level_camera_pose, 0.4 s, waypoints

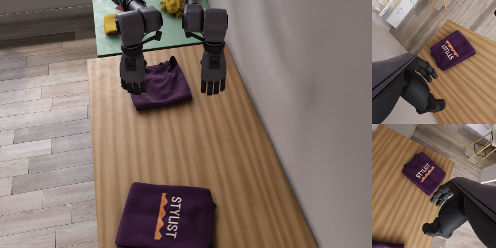R -148 886 973, 4 86 51, -4 51 -86, 50, tips 15 14 124, 23 79 126, 5 79 126, -14 80 122, -35 80 109. L 64 884 965, 0 91 42, 4 -42 91, 49, tips 15 -15 124, 23 -79 125, 5 -79 125, -14 -79 121, -35 -80 110. Base. Camera 1370, 0 75 66, 100 0 0
R463721493504586551496551414050t500500500i500500500m500500500r500500500l500500500 L516721491500591542504458591049t500500500i500500500m500500500r500500500l500500500 B500500500

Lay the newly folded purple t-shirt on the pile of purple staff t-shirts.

R463747494504586551496551414050 L516747491500591542504458590049
